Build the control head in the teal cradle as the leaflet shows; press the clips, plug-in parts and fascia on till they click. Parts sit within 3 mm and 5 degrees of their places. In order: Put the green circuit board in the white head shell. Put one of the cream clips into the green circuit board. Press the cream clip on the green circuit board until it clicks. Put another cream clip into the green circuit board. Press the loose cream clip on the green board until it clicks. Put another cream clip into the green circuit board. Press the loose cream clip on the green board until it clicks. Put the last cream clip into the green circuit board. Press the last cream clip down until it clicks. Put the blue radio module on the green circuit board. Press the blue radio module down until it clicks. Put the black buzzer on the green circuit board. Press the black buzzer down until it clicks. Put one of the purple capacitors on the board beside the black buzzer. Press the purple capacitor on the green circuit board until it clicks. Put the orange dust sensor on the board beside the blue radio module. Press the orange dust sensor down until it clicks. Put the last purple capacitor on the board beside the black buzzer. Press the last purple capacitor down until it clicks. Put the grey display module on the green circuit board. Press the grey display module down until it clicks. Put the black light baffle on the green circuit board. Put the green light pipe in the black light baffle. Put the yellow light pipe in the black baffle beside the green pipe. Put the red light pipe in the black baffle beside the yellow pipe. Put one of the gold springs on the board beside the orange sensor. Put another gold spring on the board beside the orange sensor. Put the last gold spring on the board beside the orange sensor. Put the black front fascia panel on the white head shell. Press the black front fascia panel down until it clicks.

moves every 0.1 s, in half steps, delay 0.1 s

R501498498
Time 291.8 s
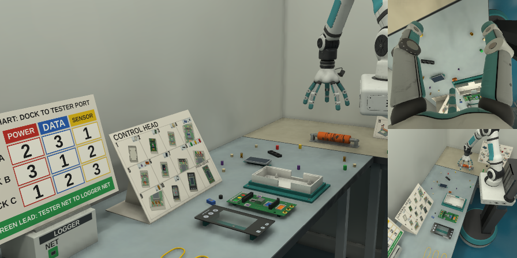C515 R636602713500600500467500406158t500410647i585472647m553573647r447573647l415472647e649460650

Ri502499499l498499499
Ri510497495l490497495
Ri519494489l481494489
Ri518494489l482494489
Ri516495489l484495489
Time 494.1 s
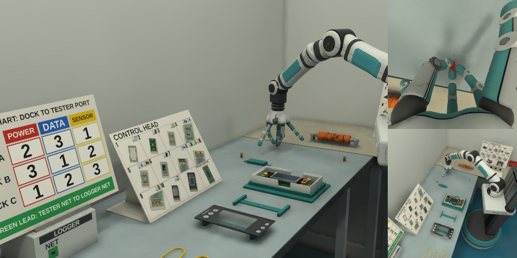C515 R591648741500600500465500594012t500489647i608465633m509512647r491512647l391465633e633532665

R476434398502482501500
R471450380500478500500
R470470372500478500500
R469486369500478500500
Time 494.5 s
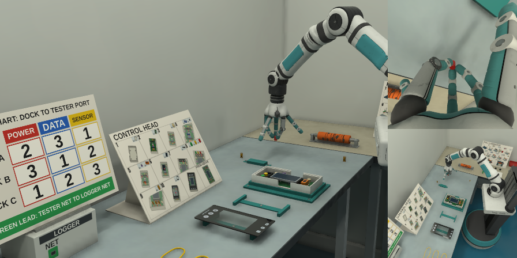C515 R585638717499600501451498587012t500489647i606466635m509512647r491512647l391465633e632513650

R469494369500478500500
R471498370499478502500
R471498370499478502500
R469498369500476500500
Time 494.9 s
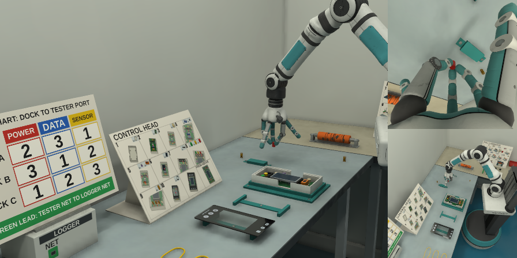C515 R578637688498600502437497577012t500489647i606466635m509512647r491512647l391465633e631503635

R468500371500476500500
R470506372499478502500
R472512376499478502500
R475522392500480500500
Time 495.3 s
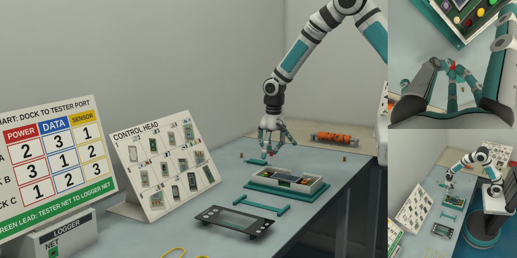C515 R571639660498600503424496565012t500489647i606466635m509512647r491512647l391465633e628498623

R480530413500484500500
R488524443497488500500
R494514469497494501500
R498504489499498502500
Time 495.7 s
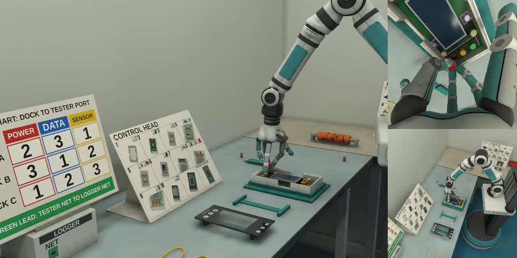C515 R567644646498600502419497558012t500489647i606466635m509512647r491512647l391465633e624500618

R501500498
hold
hold
hold
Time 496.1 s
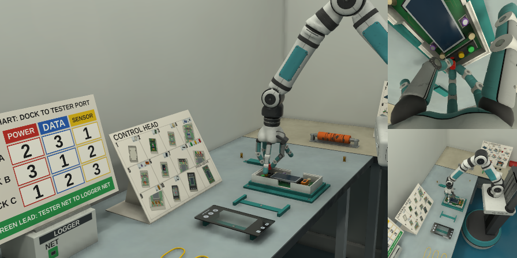C515 R567644646497600502418497558012t500489647i606466635m509512647r491512647l391465633e623500618

hold
R503500502
R502500504
hold
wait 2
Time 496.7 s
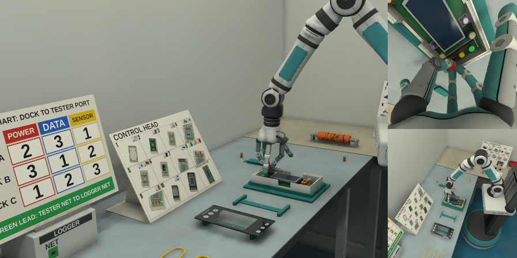C515 R567644646497600502418497558012t500489647i606466635m509512647r491512647l391465633e623500618

R503506500
R503514500
R503516500
R502514501m498499499r502496498
R502512501
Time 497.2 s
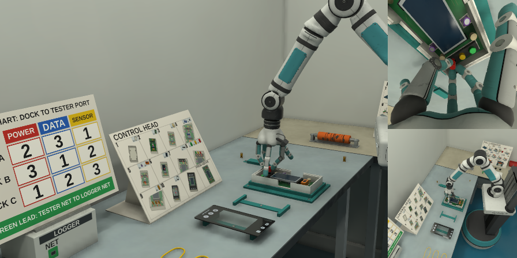C515 R567647646497600502418497558012t500489647i606466635m509512647r491512647l391465633e621501619

R502510501
R503506500
R503504500
hold
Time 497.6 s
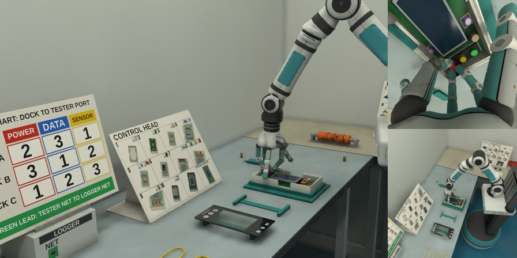C515 R567650646497600502418497558012t500489647i606466635m508512647r491512647l391465633e620503620

hold
hold
Rt500501499m499499499r501498499
Rt500499500m500499500r500499500
Rm500501500r500501500
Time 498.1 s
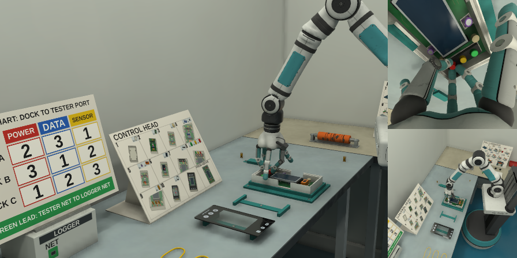C515 R567650646497600502418497558012t500488647i606466635m508512647r491512647l391465633e620503620

Rm501501500r499501500
Rt500499500m501502500r499501500
Rr499501500
Rt500497500m502503500r498503500
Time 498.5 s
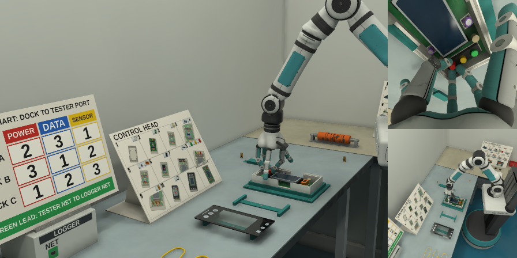C515 R567650646497600502418497558015t500487647i606466635m509513647r490513647l391465633e620503620

Rt500496500i503499498m501501500r499502500l498499499
Rt500497499i505498496r500500499l497499497
Ri505498496
R502494501i503499497m500499500
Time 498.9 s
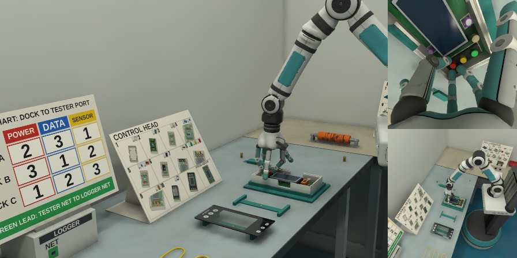C515 R567650646497600502418497558019t500483647i610464632m510515647r489514647l390464632e620503620

R502482501r501500500l496499497
R503480500i502500498
Rl497499497
hold
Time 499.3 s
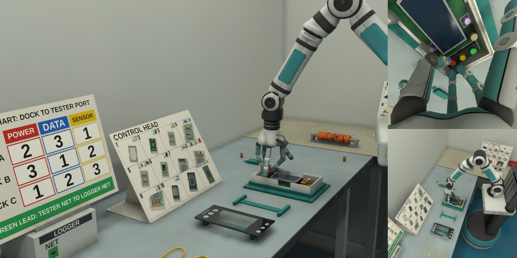C515 R568647646497600502418497558019t500483646i612464630m510514647r490514647l388464630e622501619

hold
R499490512500498500500t500496500m502503500r498503500
R496480527500496500500t500495500m503504500r497504500
R491470552500494500500r497503500
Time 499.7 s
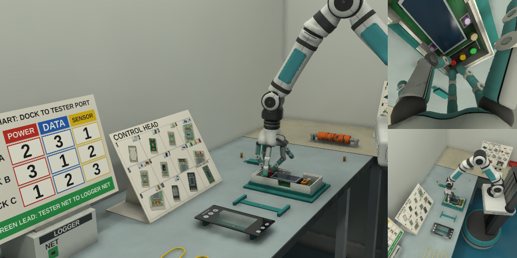C515 R567646648497600502418497557022t500481646i613464629m511515647r489515647l387463629e623501620

R484468576498490499500
R476478598498488499500
R471490612501488498500
R472498617501486498500
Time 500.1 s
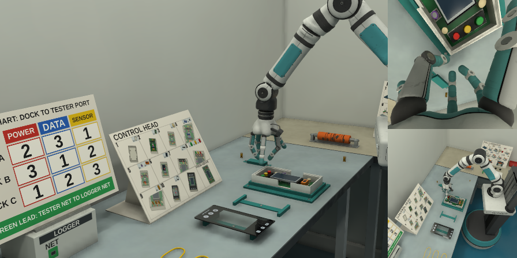C515 R562641666498600501414498551028t500478646i613464629m513518647r487518647l387463629e622505628

R473498615500486500500
R472500614500488500500
R471502616501488498500
R472514614501486498500
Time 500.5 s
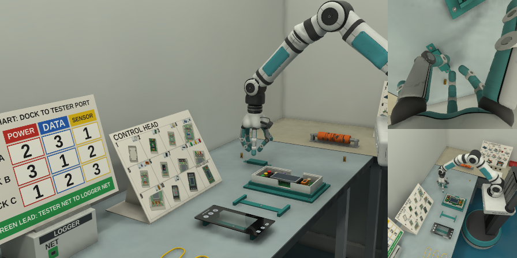C515 R556641691499600500409499541028t500478646i613464629m513518647r487518647l387463629e617518641

R474524611500486500500
R476534598500488500500
R480536578502490501500
R487528550503494500500
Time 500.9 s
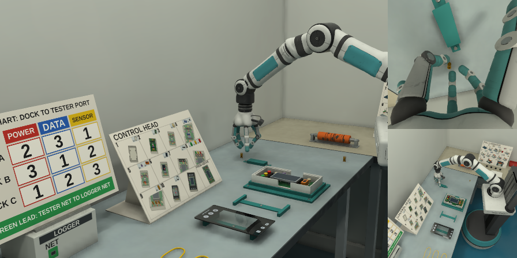C515 R550647714500600499405501532028t500478646i613464629m513518647r487518647l387463629e613538653

R495514525502496501500
R499504509
R500500503502500501500
hold
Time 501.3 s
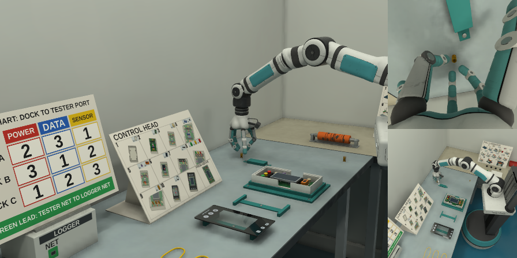C515 R548650720500600499404500530028t500478646i613464629m513518647r487518647l387463629e613543655

hold
hold
hold
R501496496
hold
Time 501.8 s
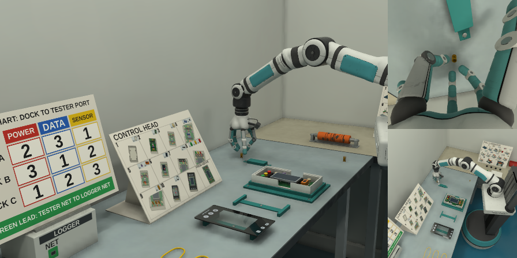C515 R548650720500600500405500530028t500478646i613464629m513518647r487518647l387463629e613542655

hold
hold
R501504496t500503500m497497500r502497500
R499512492t500505500m497496500r503496500
R500518490m497496500r503496500
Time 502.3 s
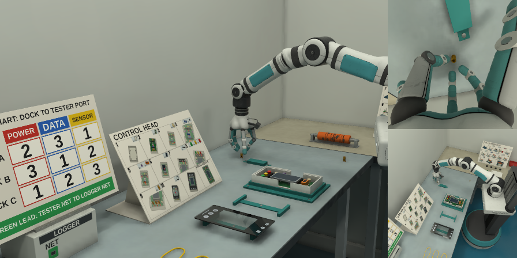C515 R548651719500600500405500530025t500479647i613464629m512517647r488517647l387463629e612543654

R502520494t500505500m497495500r503496500
R502514497t500505500m497495500r503496500
R500504500t500505500m496495500r503496500
R500498500t500505500m496495499r504495499
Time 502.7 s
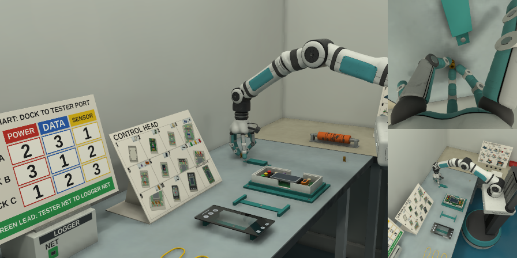C515 R548655718500600500405500530013t500486647i613464629m509511647r491512647l387463629e612545655

Rt500505500m496495499r504495499
Rt500501499m498498499r501499499
Rt500502498i498500502m498497498r502498498l502501502
Ri496501504l504501504
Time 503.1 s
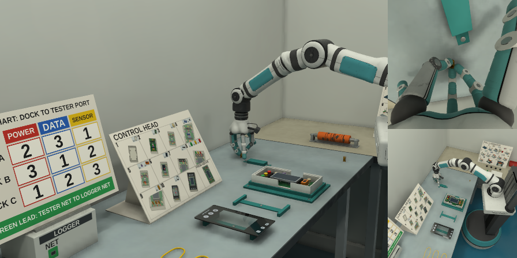C515 R548655719500600500405500530009t500487647i613464629m507509648r492510647l387463629e612545655

Ri495501505m498498498l505502504
Ri497501502r501499499l503501503
R502490497
R503478495500498500500i499500500l502501502
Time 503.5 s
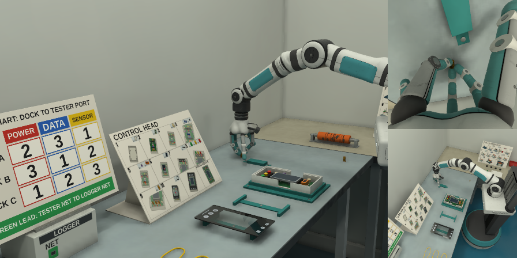C515 R548655718500600500405500530008t500487647i608465634m507509647r492510647l392465633e612544655

R509458480500494500500i498501502l500500499
R521444459500488500500
R534442431498480499500m499498499l500500499
R546452405498474496500l502500502
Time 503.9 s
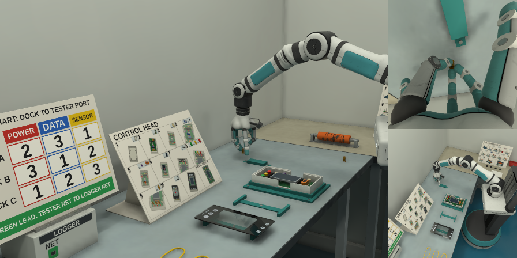C515 R551646712500600500403500523009t500487647i606466635m507509647r492510647l392465633e615529649

R556470388498472496500l501500502
R563486378497470498500
R564494374497468498500
R564496374497468498500l499500499
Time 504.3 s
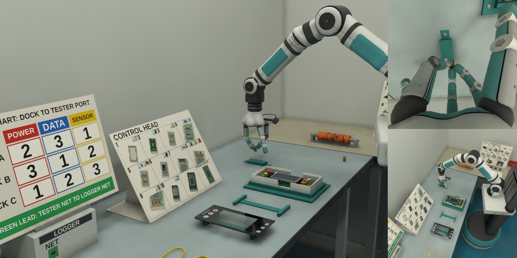C515 R563641687502600499400502501009t500487647i606466635m507509647r492510647l393465635e622510636

R564498374495468497500
R564500374495468497500
R564500374495468497500
R564498374495468497500
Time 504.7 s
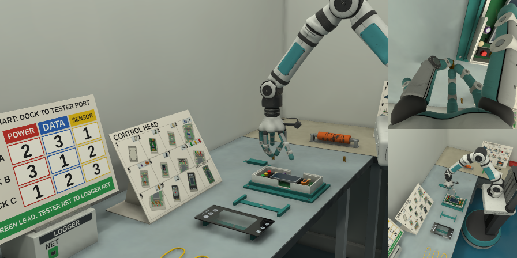C515 R577641660504600498403503477009t500487647i606466635m507509647r492510647l394466636e629498623

R564498374496468499500
R562500375496468499500
R559502383495470497500
R554506394495472497500
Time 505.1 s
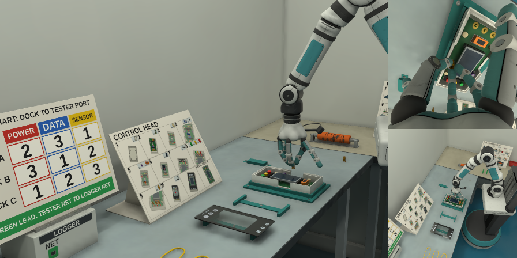C515 R591641632506600497411503454009t500487647i606466635m507509647r492510647l394466636e636491610

R542516419496476499500
R528524449496484499500
R514522476496492499500
R506514492
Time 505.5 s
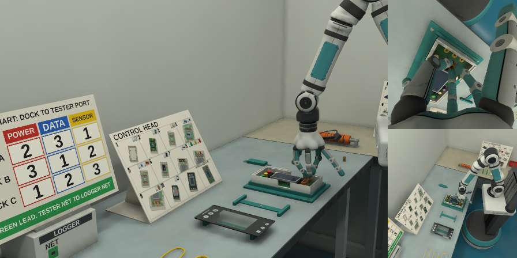C515 R599645616507600496420503441009t500487647i606466635m507509647r492510647l394466636e635490606

R501506498
hold
hold
hold
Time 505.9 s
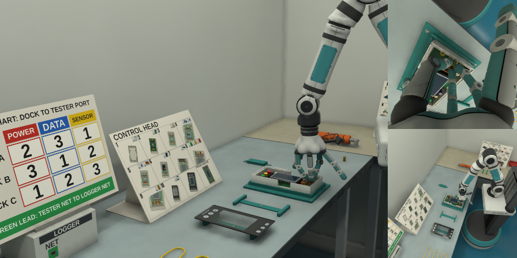C515 R599646616507600495420503440009t500487647i606466635m507509647r492510647l394466636e634491606

hold
hold
R502500504
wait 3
R502502501
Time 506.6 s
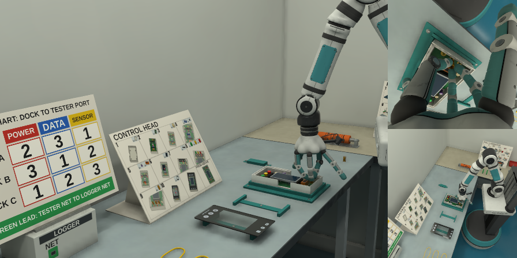C515 R599646616507600495420503440009t500487647i606466635m507509647r492510647l394466636e634491607

R503506502
R503508502
R502508501
R502508501
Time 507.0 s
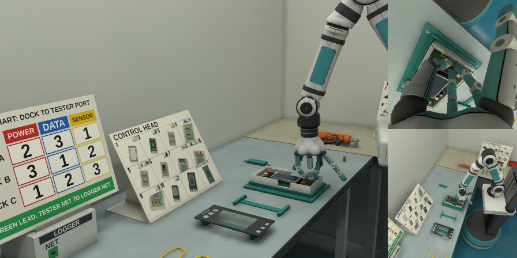C515 R599648616507600495420503440009t500487647i606466635m507509647r492510647l394466636e632492607

R502506501
hold
R503502500
hold
